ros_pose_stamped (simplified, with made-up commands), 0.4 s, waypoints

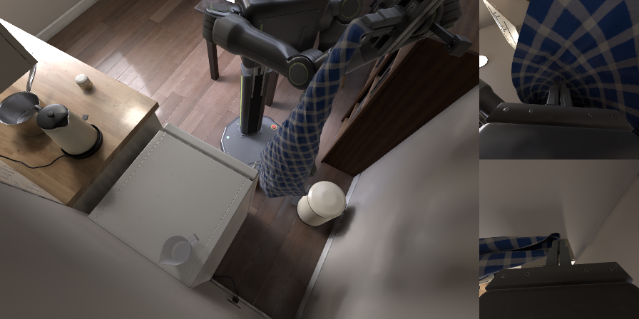R 560 -78 843, 27 -93 24, 0 25 97, 2. L 549 -138 280, 3 -76 64, 100 3 0, 2. Camera 836 -354 1103, -38 11 -92, 25 97 1
right_pose: {position: {x: 0.5596, y: -0.0779, z: 0.8426}, orientation: {x: 0.606, y: 0.107, z: 0.083, w: 0.784}}
right_gripper: {position: 0.0024}
left_pose: {position: {x: 0.5491, y: -0.1384, z: 0.2801}, orientation: {x: 0.293, y: 0.303, z: -0.630, w: 0.652}}
left_gripper: {position: 0.0020}

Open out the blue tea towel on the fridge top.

right_pose: {position: {x: 0.5595, y: -0.0769, z: 0.8429}, orientation: {x: 0.605, y: 0.107, z: 0.083, w: 0.784}}
right_gripper: {position: 0.0000}
left_pose: {position: {x: 0.5290, y: -0.0394, z: 0.2856}, orientation: {x: 0.251, y: 0.372, z: -0.748, w: 0.488}}
left_gripper: {position: 0.0003}
